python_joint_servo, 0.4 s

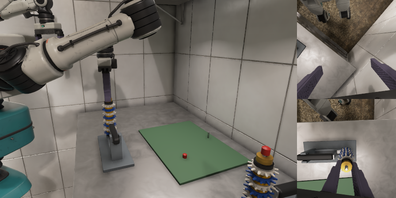R joints 132 56 -119 120 113 -85 116, 375 -243 1055, 0 0 -100, 85 53 0, 27. L joints 126 26 -94 87 122 -103 64, 427 107 1200, 0 0 -100, 0 100 0, 128. Torso joints 389. Base. Camera -247 -697 1272, 88 38 -29, 39 -92 -1
right.servo_j([2.295, 0.974, -2.073, 2.098, 1.964, -1.481, 2.023])
right.gripper.move(0.027)
left.servo_j([2.200, 0.455, -1.644, 1.520, 2.131, -1.797, 1.112])
left.gripper.move(0.128)
torso.move(0.389)
base.move(0.000, 0.000, 0.000)

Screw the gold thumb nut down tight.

right.servo_j([2.330, 0.962, -2.118, 2.099, 1.978, -1.464, 2.347])
right.gripper.move(0.023)
left.servo_j([2.200, 0.455, -1.644, 1.524, 2.131, -1.795, 1.114])
